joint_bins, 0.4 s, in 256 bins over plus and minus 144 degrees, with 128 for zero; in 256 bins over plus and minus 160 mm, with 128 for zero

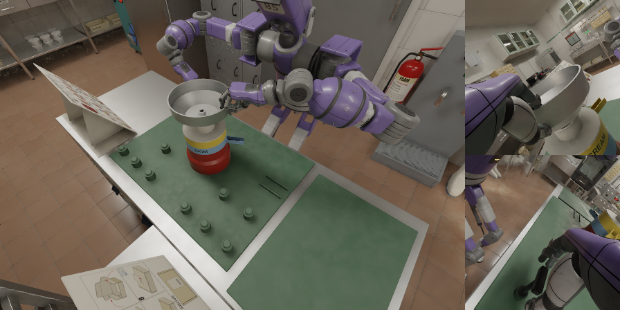R joints 114 95 -81 116 127 -79 -72, 340 -324 964, 0 1 -100, 0 100 1, 61, tips 15 8 125, 24 86 126, 6 84 126, -10 40 67. L joints 120 58 -67 118 100 -42 2, 497 49 1143, 25 -46 -85, -43 74 -52, 0, tips 15 -38 124, 24 -51 125, 8 -53 124, -10 -43 56. Torso joints 378. Base. Camera 892 434 1585, -46 -44 -77, -66 75 -4

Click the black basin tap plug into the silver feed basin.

128 128 128 128 128 128 128 154 128 128 128 128 127 128 128 128 127 128 128 127 128 128 128 127 128 128 127 0 128 128 128 128 128 128 128 128 128 128 128 128 128 128 128 128
